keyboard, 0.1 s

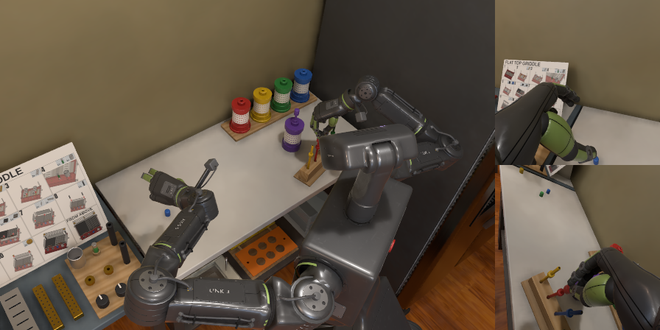R 298 1126 1129, -1 100 0, -100 -1 9, 0, tips 14 43 124, 23 52 125, 5 49 123, -10 40 65, -21 39 59. L -168 1064 859, -9 76 64, 93 30 -22, 80, tips 15 1 124, 23 -94 125, 6 -94 125, -10 -40 66, -22 -39 60. Base. Camera 2148, 4 75 66, 100 -5 0

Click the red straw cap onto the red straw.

R> f5 thumb -1 -2 3 index 0 2 1 middle 0 1 1 ring 0 0 -1 little 0 0 -1 L> s1
